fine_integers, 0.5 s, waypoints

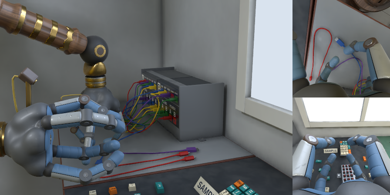R 636 -303 1010, 96 26 -9, 13 -70 -70, 55, tips 0 -37 179, 37 0 179, 0 37 179, -37 0 178. L 537 30 860, -1 0 -100, -100 4 1, 24, tips 0 22 163, 146 0 158, 0 -22 162, -146 0 157. Base. Camera 727 -830 1209, -5 97 -23, 100 5 -3
63579,-30265,101031,-18580,4847,-15286,5476,0,-3714,17896,3707,26,17852,-34,3722,17862,-3706,37,17850,53684,2961,85974,21762,-22604,-56,2358,0,2159,16289,14584,-17,15771,3,-2158,16238,-14585,-12,15750,0,0,0

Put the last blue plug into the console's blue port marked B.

63572,-30266,101038,-18569,4843,-15287,5469,0,-3724,17896,3715,25,17847,-35,3731,17857,-3716,36,17845,53275,1416,80489,21300,-23080,27,2316,0,2177,16301,14610,-23,15746,1,-2186,16257,-14600,-12,15735,-2,-5,-1
